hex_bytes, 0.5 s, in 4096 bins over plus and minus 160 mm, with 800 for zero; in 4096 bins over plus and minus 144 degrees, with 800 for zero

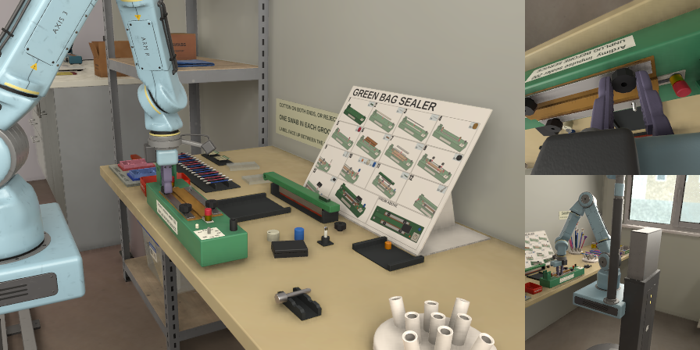R -202 337 1070, 0 100 0, -32 0 95, 23. Base. Camera 417, 0 28 96, 100 0 0

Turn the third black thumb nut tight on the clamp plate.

84A8198108028009A2FFF800800800
